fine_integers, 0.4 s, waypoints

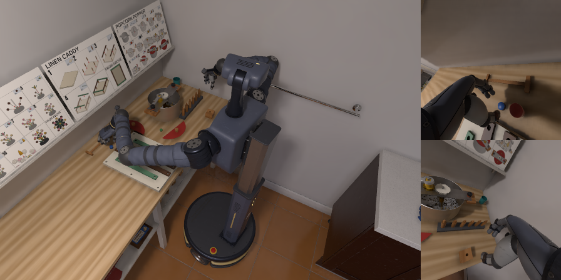R 409 -315 1123, 0 1 -100, 89 -46 0, 45, tips 15 17 124, 24 77 125, 6 77 125, -10 40 66, -21 39 59. L 680 277 910, 0 0 -100, -57 -82 0, 36, tips 15 -21 125, 24 -72 125, 6 -72 125, -10 -41 66, -22 -39 59. Base. Camera -334 761 2090, 36 -56 -75, -79 -60 7
40942,-31544,112294,-26778,-16320,-58,4471,1505,1705,12430,2377,7665,12549,595,7687,12512,-1013,3992,6582,-2117,3907,5931,67957,27694,91027,29970,-9394,1,3630,1520,-2100,12460,2355,-7210,12525,608,-7249,12510,-973,-4056,6558,-2163,-3928,5928,0,0,0

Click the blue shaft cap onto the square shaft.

40955,-31537,112289,-26778,-16318,-56,4494,1500,1714,12431,2370,7616,12534,605,7646,12503,-1020,3988,6569,-2088,3900,5936,67871,27583,87748,29967,-9400,2,3476,1526,-2253,12460,2354,-7064,12526,607,-7102,12508,-976,-4015,6502,-2146,-3928,5913,0,-2,-1
